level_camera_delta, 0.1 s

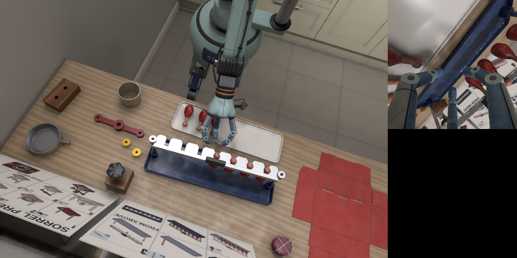R 147 837 390, -8 76 -65, -6 -65 -75, 46, tips 0 -30 147, 27 16 146, -27 16 147. Base. Camera 910, 8 89 45, 100 -9 0

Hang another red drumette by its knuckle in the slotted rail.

R502501514519501495501i500500500m500500500 B500500500
